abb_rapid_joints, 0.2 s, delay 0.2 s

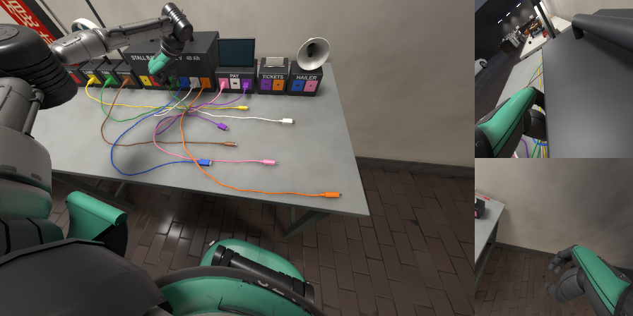R joints 150 84 -85 113 -90 109 -139, 394 -386 359, 1 1 -100, 96 -27 0, 24, tips 15 27 124, 24 66 125, 6 66 125, -10 40 66, -21 39 59. L joints 108 52 -104 68 62 -101 127, 589 491 54, 9 7 -99, 35 -94 -4, 6, tips 14 -35 124, 24 -56 126, 6 -56 125, -10 -43 56, -22 -42 51. Torso joints 177. Base. Head 21 46. Camera 162 29 387, 48 25 -84, 35 -93 -8
T_ROB_R: MoveAbsJ [149.5,84.2,-84.6,113.5,-90.2,109.0,-139.0], vmax, fine, tool0;
T_ROB_R: g_MoveTo 23.7;
T_ROB_R: Set_thumb [15.2,27.2,124.3];
T_ROB_R: Set_index [23.7,65.5,124.9];
T_ROB_R: Set_middle [6.3,66.3,125.1];
T_ROB_R: Set_ring [-9.8,40.2,66.0];
T_ROB_R: Set_little [-21.3,39.2,59.4];
T_ROB_L: MoveAbsJ [108.1,51.9,-104.5,68.5,62.1,-101.2,127.0], vmax, fine, tool0;
T_ROB_L: g_MoveTo 6.4;
T_ROB_L: Set_thumb [13.9,-34.8,124.2];
T_ROB_L: Set_index [24.0,-56.5,125.8];
T_ROB_L: Set_middle [5.6,-56.0,124.6];
T_ROB_L: Set_ring [-10.0,-43.1,55.5];
T_ROB_L: Set_little [-21.9,-41.7,51.0];
Set_torso [177.5];
Set_base [0.0,0.0,0.0];
Set_head [21.2,45.9];

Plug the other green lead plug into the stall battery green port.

T_ROB_R: MoveAbsJ [149.5,84.1,-84.6,113.4,-90.2,108.9,-139.0], vmax, fine, tool0;
T_ROB_R: g_MoveTo 23.9;
T_ROB_R: Set_thumb [15.2,26.8,124.0];
T_ROB_R: Set_index [23.8,65.9,124.7];
T_ROB_R: Set_middle [6.3,67.0,124.8];
T_ROB_R: Set_ring [-9.8,39.9,65.6];
T_ROB_R: Set_little [-21.0,39.1,59.3];
T_ROB_L: MoveAbsJ [108.0,51.4,-104.4,67.8,61.7,-100.5,126.7], vmax, fine, tool0;
T_ROB_L: g_MoveTo 0.0;
T_ROB_L: Set_thumb [16.3,-54.0,117.4];
T_ROB_L: Set_index [21.7,-45.9,121.7];
T_ROB_L: Set_middle [5.4,-49.2,121.4];
T_ROB_L: Set_ring [-10.1,-43.4,55.3];
T_ROB_L: Set_little [-21.4,-41.5,51.3];
Set_base [0.1,0.2,0.0];
